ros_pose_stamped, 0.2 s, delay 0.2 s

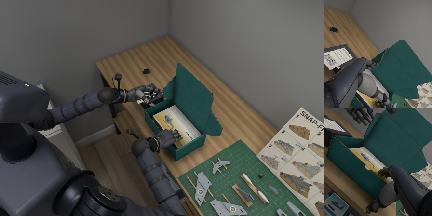R 504 -107 880, 29 -4 -96, 95 -14 29, 96, tips 15 -12 123, 21 106 124, 4 106 126, -13 107 121, -28 105 102. L 587 13 1034, 30 -93 -22, -90 -35 26, 96, tips 15 13 123, 21 -106 124, 4 -106 125, -13 -107 122, -28 -103 103. Base. Camera 26 -460 1837, 51 40 -76, 61 -79 -1
right_pose: {position: {x: 0.5042, y: -0.1069, z: 0.8802}, orientation: {x: 0.748, y: 0.648, z: 0.097, w: 0.110}}
right_gripper: {position: 0.0960}
right_thumb: {thumb_x: 0.0153, thumb_y: -0.0117, thumb_z: 0.1229}
right_index: {index_x: 0.0211, index_y: 0.1062, index_z: 0.1237}
right_middle: {middle_x: 0.0039, middle_y: 0.1063, middle_z: 0.1255}
right_ring: {ring_x: -0.0126, ring_y: 0.1067, ring_z: 0.1213}
right_little: {little_x: -0.0280, little_y: 0.1046, little_z: 0.1021}
left_pose: {position: {x: 0.5871, y: 0.0125, z: 1.0336}, orientation: {x: 0.686, y: -0.374, z: 0.451, w: 0.432}}
left_gripper: {position: 0.0960}
left_thumb: {thumb_x: 0.0149, thumb_y: 0.0125, thumb_z: 0.1229}
left_index: {index_x: 0.0210, index_y: -0.1058, index_z: 0.1241}
left_middle: {middle_x: 0.0040, middle_y: -0.1061, middle_z: 0.1251}
left_ring: {ring_x: -0.0126, ring_y: -0.1068, ring_z: 0.1215}
left_little: {little_x: -0.0276, little_y: -0.1033, little_z: 0.1028}
base: {forward: 0.0000, left: 0.0000, turn_left: 0.000}

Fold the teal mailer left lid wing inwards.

right_pose: {position: {x: 0.5073, y: -0.1157, z: 0.9290}, orientation: {x: 0.756, y: 0.638, z: 0.111, w: 0.094}}
right_thumb: {thumb_x: 0.0153, thumb_y: -0.0118, thumb_z: 0.1228}
right_index: {index_x: 0.0209, index_y: 0.1059, index_z: 0.1235}
right_middle: {middle_x: 0.0039, middle_y: 0.1003, middle_z: 0.1261}
right_ring: {ring_x: -0.0126, ring_y: 0.1065, ring_z: 0.1214}
right_little: {little_x: -0.0280, little_y: 0.1041, little_z: 0.1021}
left_pose: {position: {x: 0.5737, y: 0.0150, z: 1.0161}, orientation: {x: 0.687, y: -0.476, z: 0.414, w: 0.360}}
left_thumb: {thumb_x: 0.0149, thumb_y: 0.0122, thumb_z: 0.1232}
left_index: {index_x: 0.0210, index_y: -0.1054, index_z: 0.1239}
left_middle: {middle_x: 0.0040, middle_y: -0.1059, middle_z: 0.1252}
left_ring: {ring_x: -0.0126, ring_y: -0.1066, ring_z: 0.1216}
left_little: {little_x: -0.0276, little_y: -0.1041, little_z: 0.1028}
